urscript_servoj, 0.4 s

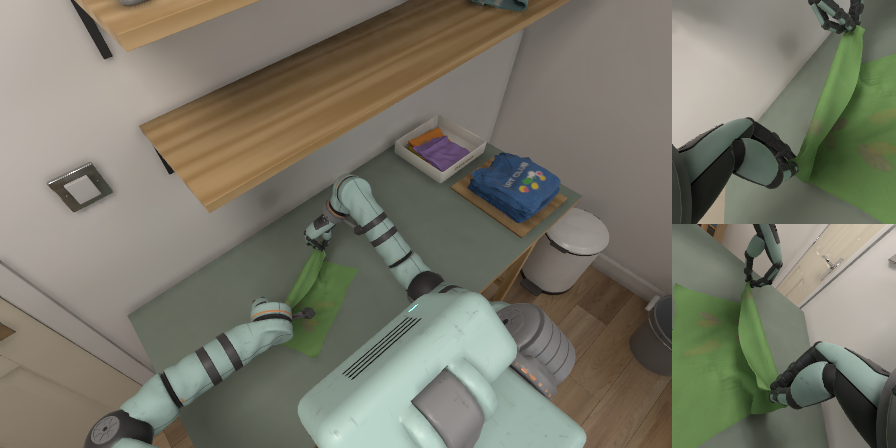R joints 50 16 10 82 89 -127 -4, 582 -192 885, 0 0 -100, 43 90 0, 0, tips 11 31 105, 16 39 104, 4 40 105. L joints 83 38 -79 110 72 -100 123, 497 22 871, 0 0 -100, -100 3 0, 0, tips 14 -34 103, 18 -46 105, 4 -46 105. Torso joints 215. Base. Camera 63 92 1720, 52 -34 -78, -62 -78 -7
servoj([0.8717, 0.2863, 0.1675, 1.4301, 1.5608, -2.2116, -0.0710]) # right
rq_move(255) # right
set_thumb([0.011, 0.031, 0.105]) # right
set_index([0.016, 0.039, 0.104]) # right
set_middle([0.004, 0.040, 0.105]) # right
servoj([1.4512, 0.6598, -1.3754, 1.9149, 1.2496, -1.7424, 2.1413]) # left
rq_move(255) # left
set_thumb([0.014, -0.034, 0.103]) # left
set_index([0.018, -0.046, 0.105]) # left
set_middle([0.004, -0.046, 0.105]) # left
set_torso([0.215])
set_base([0.000, 0.000, 0.0000])

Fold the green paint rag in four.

servoj([0.8137, 0.2965, 0.1781, 1.4616, 1.5811, -2.2123, -0.1074]) # right
set_thumb([0.014, 0.047, 0.099]) # right
set_index([0.017, 0.031, 0.100]) # right
set_middle([0.004, 0.037, 0.103]) # right
servoj([1.4531, 0.6025, -1.4031, 1.9108, 1.2723, -1.8391, 2.2975]) # left
rq_move(254) # left
set_thumb([0.014, -0.041, 0.100]) # left
set_index([0.017, -0.039, 0.102]) # left
set_middle([0.004, -0.043, 0.103]) # left
set_base([0.000, 0.000, 0.0002])
